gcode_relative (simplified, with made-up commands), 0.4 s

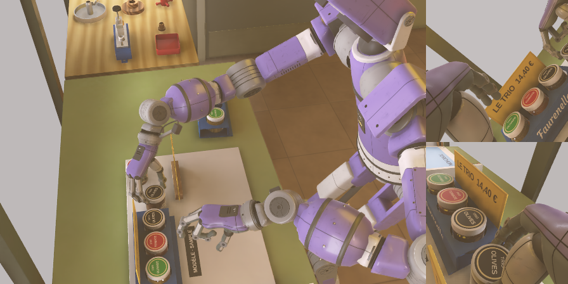R 627 54 74, -24 30 -92, 78 63 0, 50, tips 15 14 124, 23 79 125, 6 79 125, -10 40 63. L 520 277 169, 42 7 -91, -86 35 -37, 76, tips 15 -1 125, 24 -92 125, 6 -93 126, -10 -40 66. Base. Camera 584 834 1069, -11 -69 -72, -99 15 1

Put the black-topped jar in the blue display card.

T1 G91 G1 X-0.9 Y0.1 Z4.8 A0.0 B0.0 C0.0 S35.0
T1 M100 (thumb) -1.3 -8.2 5.2
T1 M100 (index) 0.4 3.5 1.8
T1 M100 (middle) 0.2 3.1 2.2
T1 M100 (ring) 0.0 1.1 -3.6
T2 G91 G1 X0.0 Y0.0 Z0.0 A0.0 B0.0 C0.0 S76.3
